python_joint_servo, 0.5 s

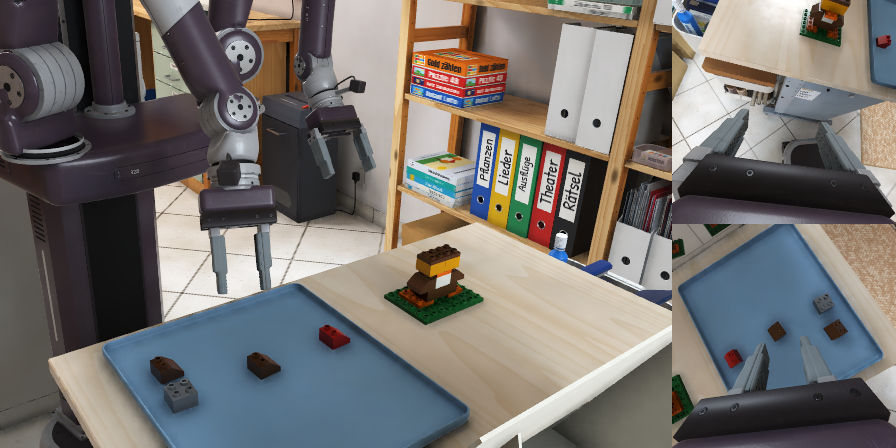R joints -18 0 60 89 117 -25 110, 457 -151 113, 40 -27 -88, -57 -82 0, 45. L joints 68 7 41 136 101 39 -1, 261 312 108, 60 -18 -78, -21 -97 6, 94. Torso joints 634. Base. Camera 1020 -665 537, -57 71 -41, 77 64 4
right.servo_j([-0.308, 0.008, 1.042, 1.559, 2.036, -0.440, 1.913])
right.gripper.move(0.045)
left.servo_j([1.182, 0.117, 0.718, 2.376, 1.755, 0.686, -0.016])
left.gripper.move(0.094)
torso.move(0.634)
base.move(0.000, 0.000, 0.000)

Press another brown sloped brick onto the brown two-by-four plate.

right.servo_j([-0.263, 0.142, 1.002, 1.453, 2.284, -0.692, 2.178])
base.move(0.000, 0.000, 0.001)
